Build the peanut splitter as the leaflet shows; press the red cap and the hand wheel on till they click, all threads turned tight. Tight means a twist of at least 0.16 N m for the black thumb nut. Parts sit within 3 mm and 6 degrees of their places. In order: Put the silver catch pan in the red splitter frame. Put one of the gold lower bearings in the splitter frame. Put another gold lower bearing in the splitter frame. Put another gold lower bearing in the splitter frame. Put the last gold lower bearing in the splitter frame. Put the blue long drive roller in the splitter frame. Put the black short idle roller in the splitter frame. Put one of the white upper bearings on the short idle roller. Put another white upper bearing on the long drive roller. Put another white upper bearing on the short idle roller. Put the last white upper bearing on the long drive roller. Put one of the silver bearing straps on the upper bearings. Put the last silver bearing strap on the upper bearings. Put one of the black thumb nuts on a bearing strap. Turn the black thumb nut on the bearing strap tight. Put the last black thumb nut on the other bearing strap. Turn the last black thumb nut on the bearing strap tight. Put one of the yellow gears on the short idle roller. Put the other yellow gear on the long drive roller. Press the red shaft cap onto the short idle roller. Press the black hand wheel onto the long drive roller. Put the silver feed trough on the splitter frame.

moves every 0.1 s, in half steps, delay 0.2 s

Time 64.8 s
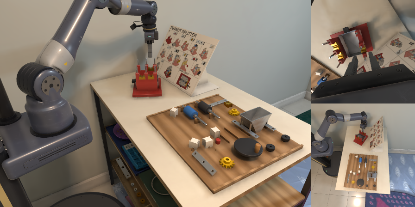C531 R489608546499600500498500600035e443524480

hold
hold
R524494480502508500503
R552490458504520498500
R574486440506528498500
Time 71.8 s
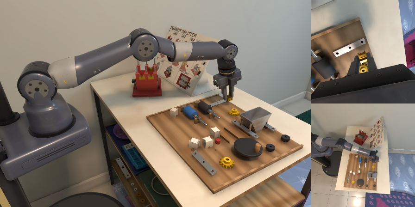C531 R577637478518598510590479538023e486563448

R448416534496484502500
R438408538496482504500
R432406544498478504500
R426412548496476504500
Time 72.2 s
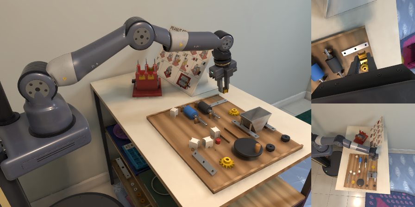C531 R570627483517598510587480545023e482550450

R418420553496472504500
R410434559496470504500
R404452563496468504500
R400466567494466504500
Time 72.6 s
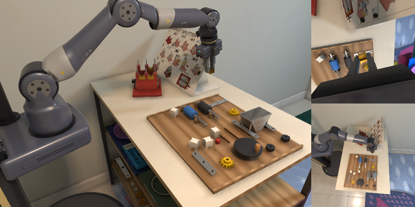C531 R555607493513599510578484561023e471533453

R398476569494466504500
R398482569494466504500
R396490569496464506500
R398498567496464506500
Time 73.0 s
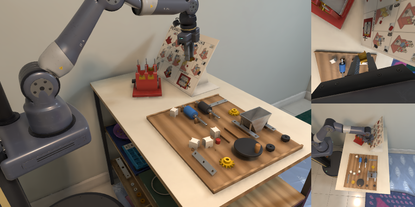C531 R533599508508599509560488579023e458522458

R398504567494466504500
R396508567494466504500
R396510567496464504500
R398512567496464504500
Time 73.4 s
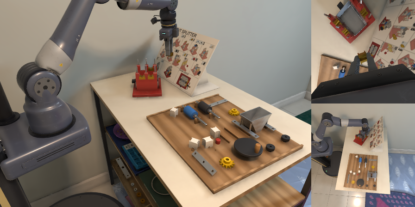C531 R510599524503600506537494593023e448518465

R402512565496466504500
R408514561496468504500
R434524544498478502500
R462534524498488502500
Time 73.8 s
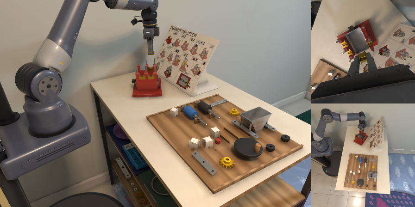C531 R488602539499600502511498599023e439517473

R484524508500494502500
hold
hold
R500498498
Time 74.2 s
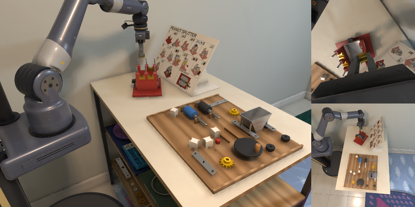C531 R478608546497600500499500600023e436520478

R500498498
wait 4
R500498496
hold
hold
hold
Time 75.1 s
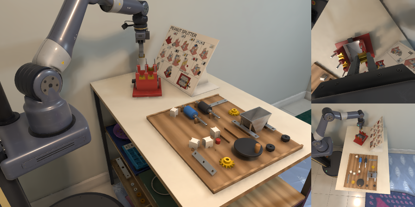C531 R478608546497600500499500600023e436520478

R500514498
R500532498
R500542498500498498500
R500538498
R500532498500500500500
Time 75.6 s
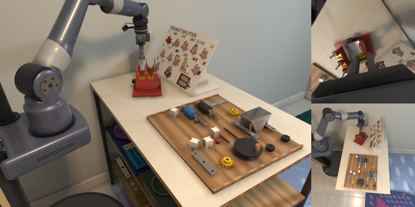C531 R478612546497600500499500600023e437521479

R500526498
R500524496
R500522496
R500520496
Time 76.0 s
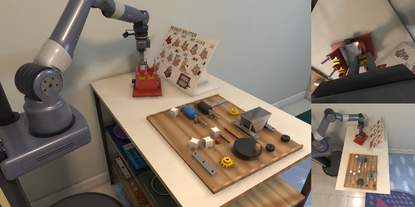C531 R478619546498600500498500600023e438524481

R500522496
R500524496
R502520498
R502510498
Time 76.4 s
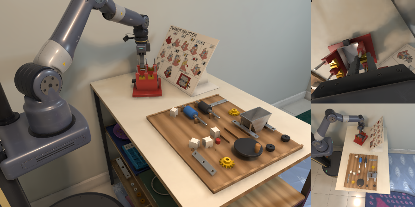C531 R478625546498600500498500600023e439526482

hold
hold
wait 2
R500502498500500500512
hold
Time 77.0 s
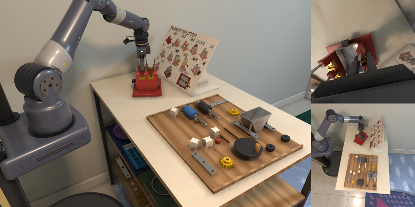C531 R478627546498600500498500600023e439527483

hold
hold
R500486496
R500466496
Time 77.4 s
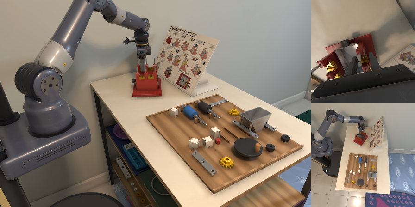C531 R478628546498600500498500600035e440527483

R500444498
R498432498
R498430496
R498430496
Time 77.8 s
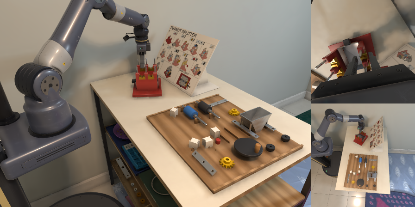C531 R478621546498600500498500600035e438524481

R498446496
R498474496
hold
hold
